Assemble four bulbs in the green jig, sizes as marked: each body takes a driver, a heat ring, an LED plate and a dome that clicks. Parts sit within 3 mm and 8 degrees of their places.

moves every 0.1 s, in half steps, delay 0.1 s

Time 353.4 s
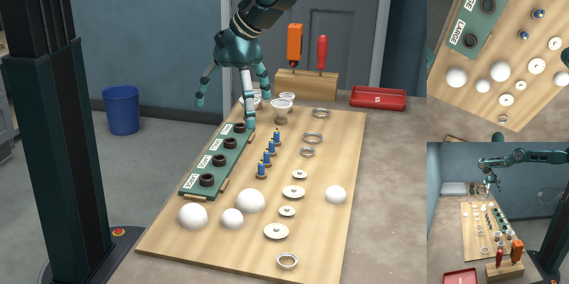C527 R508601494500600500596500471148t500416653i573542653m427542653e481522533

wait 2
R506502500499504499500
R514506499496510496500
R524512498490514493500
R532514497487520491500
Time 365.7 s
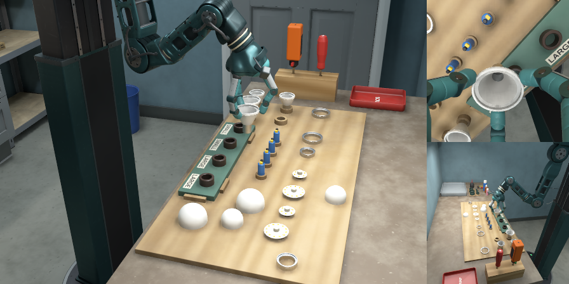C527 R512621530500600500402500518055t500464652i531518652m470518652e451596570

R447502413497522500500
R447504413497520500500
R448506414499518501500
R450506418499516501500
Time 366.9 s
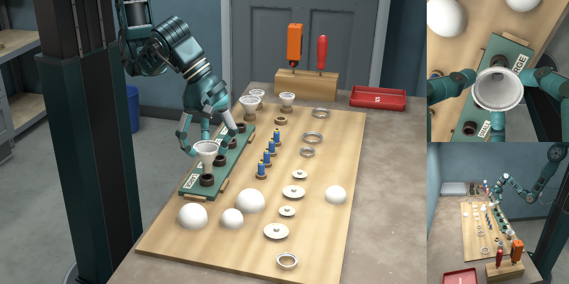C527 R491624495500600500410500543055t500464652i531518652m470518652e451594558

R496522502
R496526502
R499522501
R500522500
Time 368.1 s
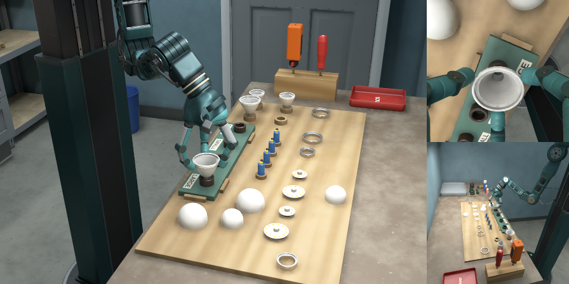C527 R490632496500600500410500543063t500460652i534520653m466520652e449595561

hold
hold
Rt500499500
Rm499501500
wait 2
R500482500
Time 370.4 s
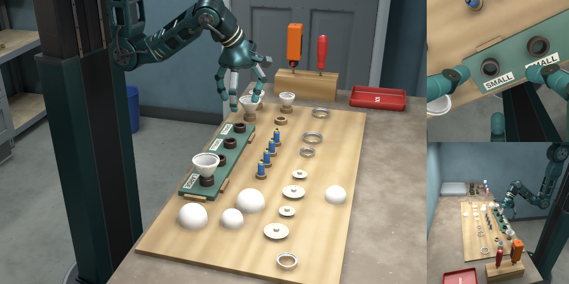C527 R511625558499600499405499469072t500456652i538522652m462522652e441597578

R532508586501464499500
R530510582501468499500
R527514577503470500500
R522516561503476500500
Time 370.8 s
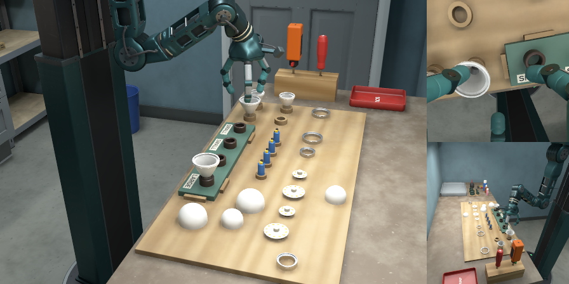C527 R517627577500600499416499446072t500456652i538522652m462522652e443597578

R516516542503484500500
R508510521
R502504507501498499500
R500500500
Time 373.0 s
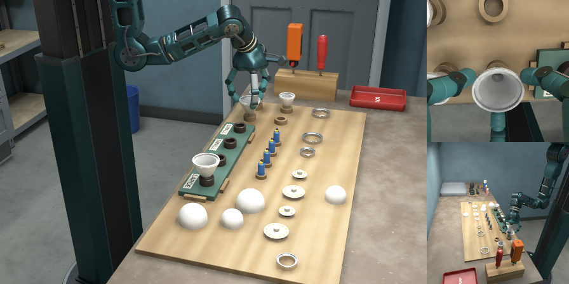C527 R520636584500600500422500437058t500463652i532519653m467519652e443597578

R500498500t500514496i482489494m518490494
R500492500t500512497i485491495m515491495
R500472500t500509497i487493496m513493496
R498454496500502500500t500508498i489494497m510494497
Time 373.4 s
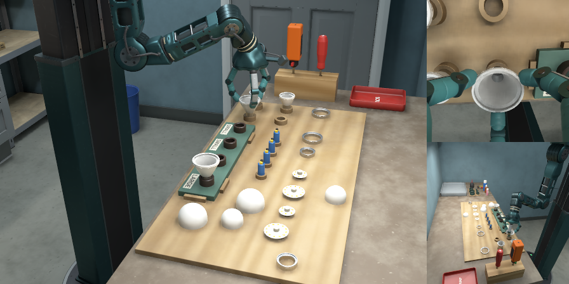C527 R520635584500600500422500437054t500465652i530518652m469518652e443597578

R491448475500510500500t500506498i491495497m509495497
R484454450500520500500i492495498m508495498
R477466427500530500500t500505499i492496498m507496498
R473478418499536501500
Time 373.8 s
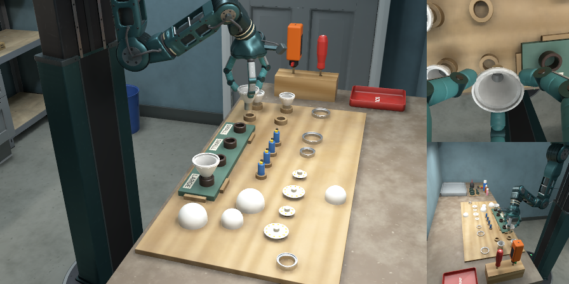C527 R518625579501600500418500443055t500465652i531518652m469518652e444597578

R471486413499538501500
R471490413499538501500
R473494415499538501500
R473496415499538501500
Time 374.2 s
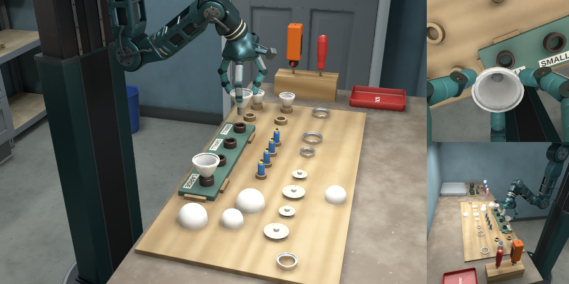C527 R512622561500600500405500468055t500464652i531518652m469518652e443597578

R473498415499538501500
R473500415499538501500i493496498m506496498
R472504412499538499500
R471506408499538499500
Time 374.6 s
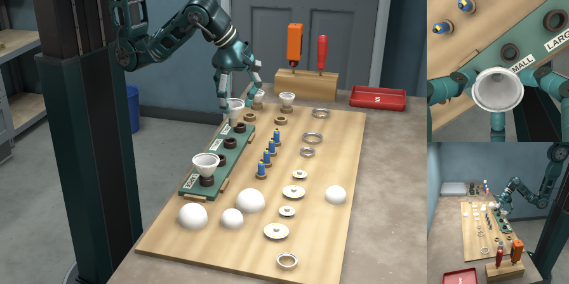C527 R505621540500600501400500500055t500464652i531518652m468518652e444597576

R471508411499536501500t500505499
R474510416499532501500
R479514431497524500500
R484514453497518500500
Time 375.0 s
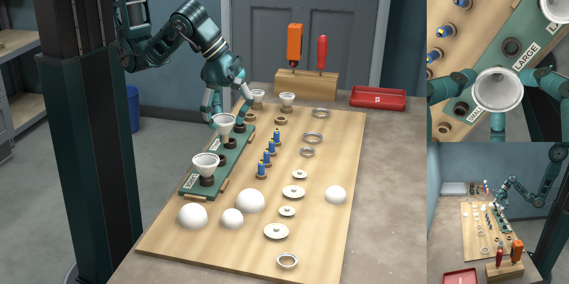C527 R500623523500600501403500523055t500464652i531518652m468518652e447597572

R492510476
R497504494499502501500
hold
hold
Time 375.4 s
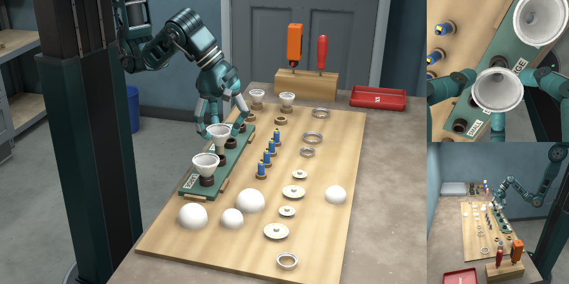C527 R497625517500600500405500531055t500464652i531518652m468518652e447597571

hold
hold
R499510499
R497520500
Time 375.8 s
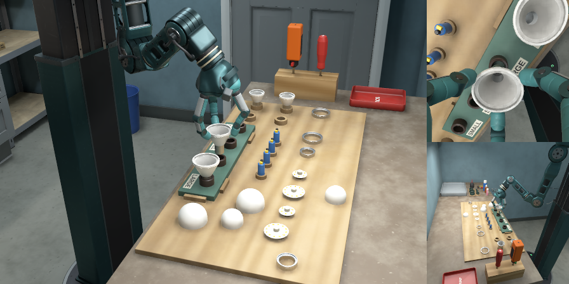C527 R498625517500600500405500530055t500464652i531518652m468518652e447597571

R499524501
R500522500
R500524500
R500524500t500504499i495497499m504497499
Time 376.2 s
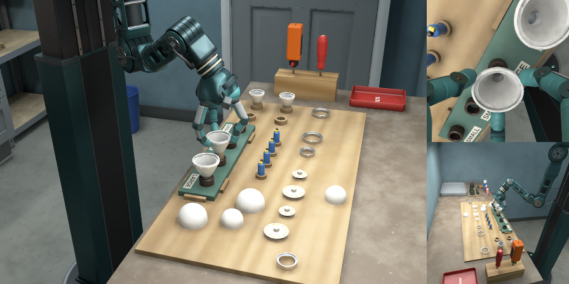C527 R497630517500600500405500530055t500464652i531518652m468518652e446597572

R500514500t500501500i498499500m501499500
Rt500499500i501500500m499500500
Rt500498500i501501500m499501500
Rt500498500i502501500m498501500
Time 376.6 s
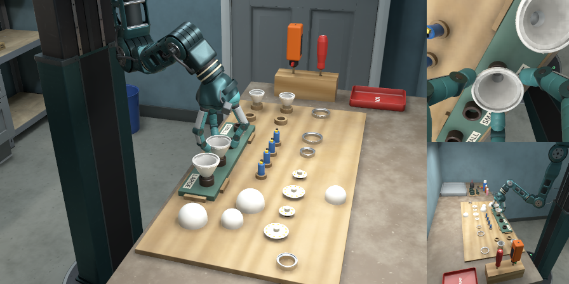C527 R497633517500600500405500530058t500463653i532518653m467519652e445597573

R500502500t500498500i502501500m498501500
Rt500494500i505503500m495503500
Rt500494500i505503500m495503500
Rm497502500
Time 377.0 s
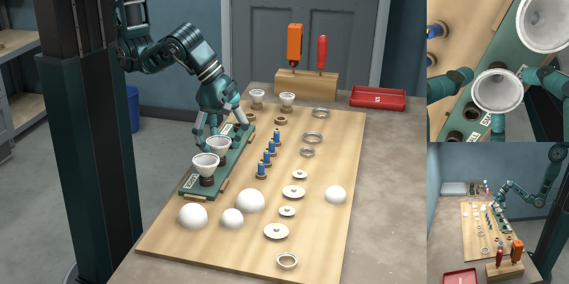C527 R497633517500600500405500530065t500459653i535520653m464521652e445597573

hold
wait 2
R500480500
R503460506500498500500t500503500i497499500m502499500
R515456522500490500500t500505500i496497500m504498500
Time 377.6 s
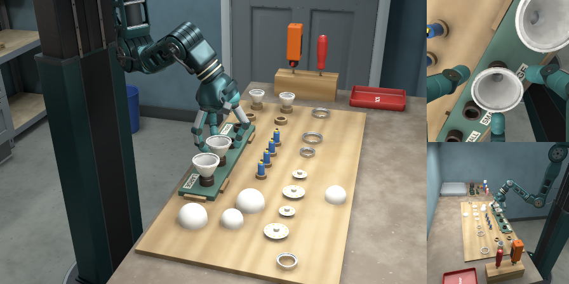C527 R497631517500600500405500530071t500456653i538522653m462522652e445597573

R529464543500482500500t500505500
R541476562500474500500t500505500i496498500m504498500
R547486573500468500500t500502499i497498499m502499500
R548492577501464501500t500508498i489494497m510494498
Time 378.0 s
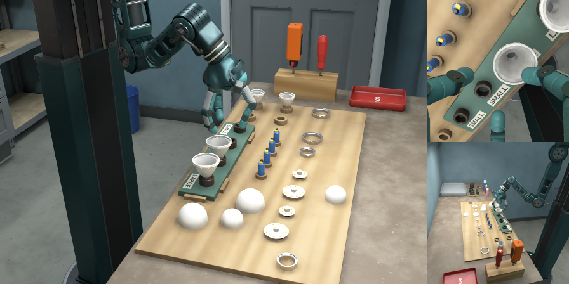C527 R503624525500600499402500518062t500461653i534519653m466520652e447597573

R550494579503464500500t500501500i499499500m501499500
R551498577501466499500t500506499i494496498m506496498
R551500577501466499500t500497501i504503501m497502501
R550502579501464499500
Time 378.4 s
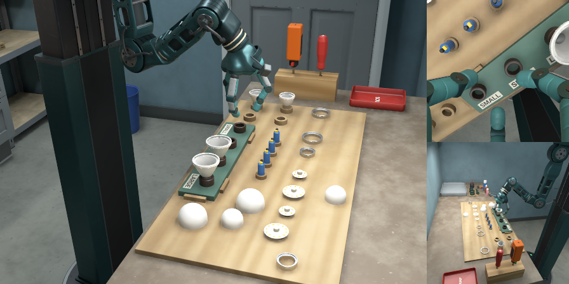C527 R515622544500600499401499489049t500467651i527516651m471516651e449597574

R551504580501464499500
R554506583503466500500i502501501
R556508584503466500500
R554510586501468499500
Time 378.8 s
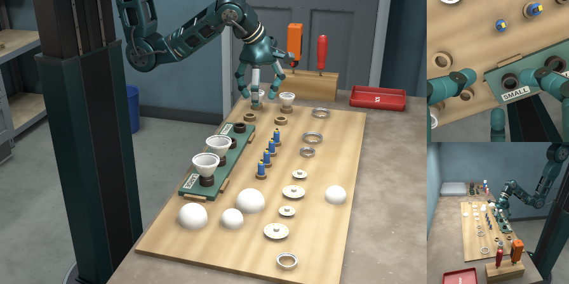C527 R526623562499600499407499463056t500463652i532518652m468518652e455596574

R554512586501470499500
R554514586501470499500
R556516584501472499500
R553518579501476499500
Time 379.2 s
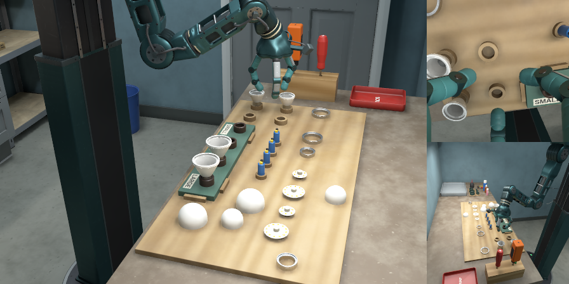C527 R536626579500600499417499445057t500463652i532518652m468518652e462595576

R547520570501478499500
R536522555501484499500
R524522536501490499500
R512514517
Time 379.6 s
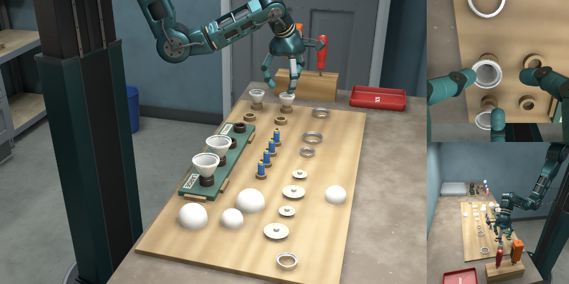C527 R546630594500600499427499432057t500463652i532518652m468518652e470592579

hold
hold
R499500499
hold
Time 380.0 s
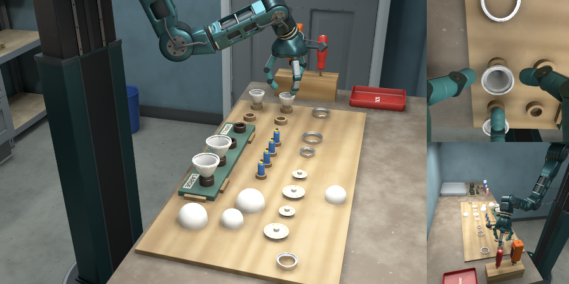C527 R548632596500600499428500431057t500463652i532518652m468518652e471592580

hold
R500516500
R499530501
R497530500
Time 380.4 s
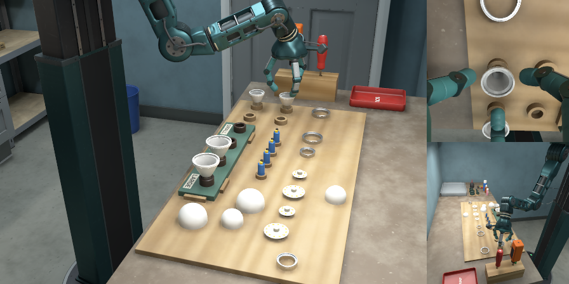C527 R547634596500600500428500431057t500463652i532518652m468518652e471592580

R500522500t500502500i498499500m502499500
R500514500t500505500i496497500m504498500
hold
Rt500505500i496498500m504498500
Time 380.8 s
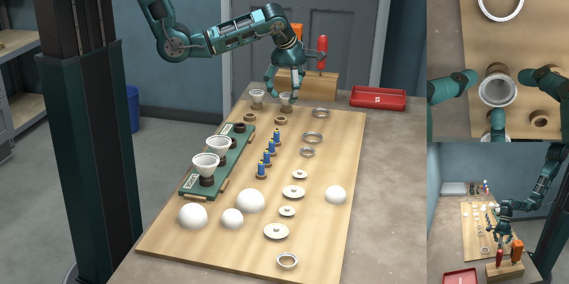C527 R547638596500600500428500431049t500467652i529516652m471517652e470593580

Rt500505500i496498500m504498500
Rm504498500
Rt500505499i493496498m507496498
Rt500510496i486492494m514492494
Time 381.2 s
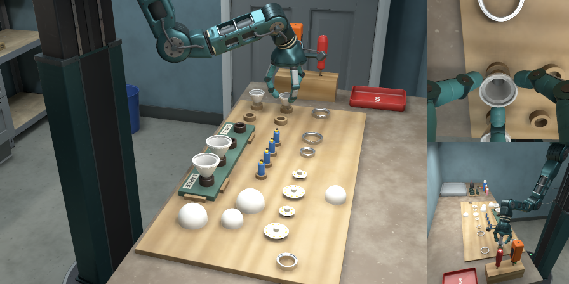C527 R547638596500600500428500431042t500471652i525515653m474515652e470593580

R500498500t500513495i483490492m516491493
R500494500t500511496i486492494m513492494
R500476500t500509496i488493495m512493495
R498456496t500509497i489493496
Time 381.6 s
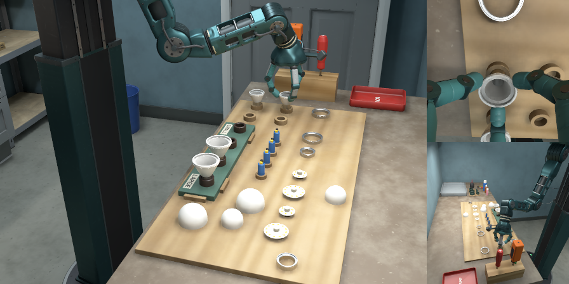C527 R547637596500600500428500431039t500472652i524514652m475514652e470593580

R487450482501508501500m511493496
R473454464501516501500i488493495m512493495
R458466442499524501500
R446476426499530501500
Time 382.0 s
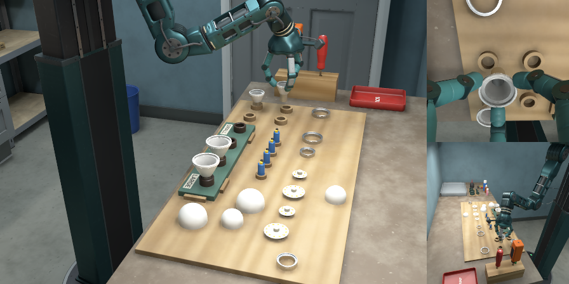C527 R542627589500600500421500439039t500472652i524514652m475514652e467594578

R440484420500532500500i489493496m511493496
R440488420499534501500
R443494423499536501500
R448498427499536501500
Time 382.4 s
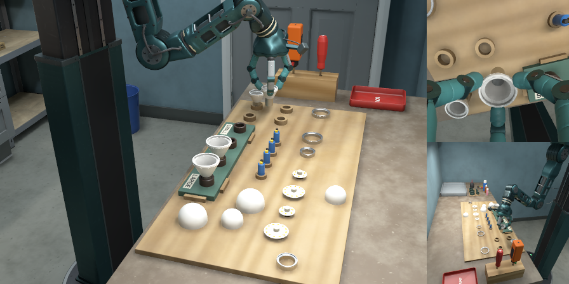C527 R529624572500600500408501461040t500472652i524514652m475514652e455596576

R448500430499534501500t500508497i490494496m510493496
R451500433499534501500m510493496
R452502434499536501500i491494496m509493496
R454502435499536501500i491494496m509493496
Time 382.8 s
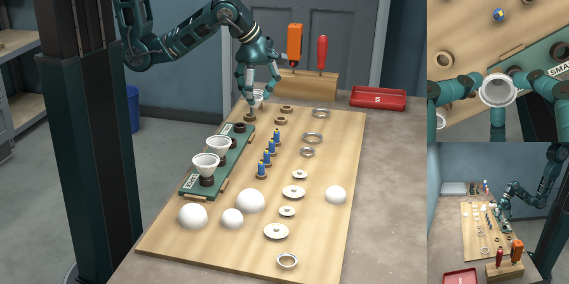C527 R519624557500600500401500487040t500472652i524514652m475514652e447597576

R454504438499534501500
R457506441499534501500
R460508446497532500500i490494496m510493496
R466510452497530500500
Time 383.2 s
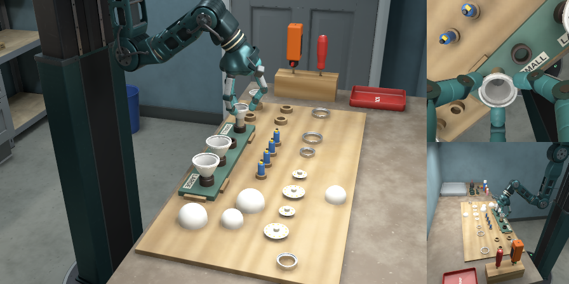C527 R510625545500600500400500509040t500472652i524514652m475514652e443597577

R472512463500524500500i490493496m510493496
R481512474500516500500i490493496m510493496
R491508486499508501500i490493496m510493496
Ri490493496m510493496
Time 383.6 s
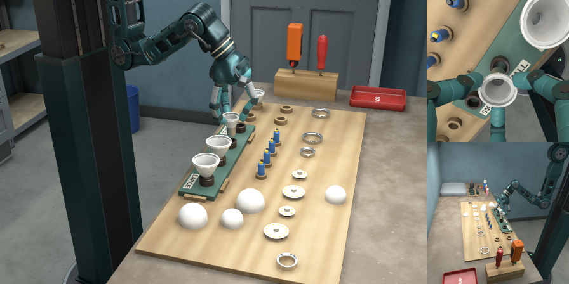C527 R505627538500600500403500525040t500472652i524514652m475514652e441597579

Ri490493496m510493496
Ri490493496m509493496
R500502500i490493496m509493496
R499512501i490493496m509493496
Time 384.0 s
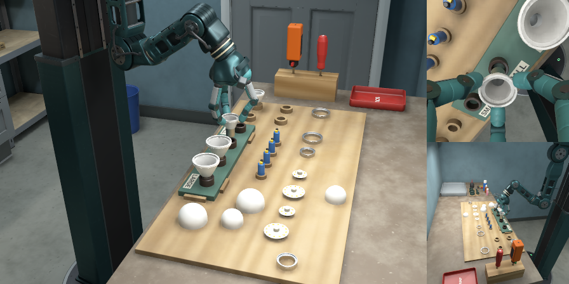C527 R505627538500600500403500525040t500472652i524514652m475514652e441597579

R499522501i490493496m509492496
R499524501i490493496m509492496
R500522500i490493496m509492496
R500522500i490493496m509492496
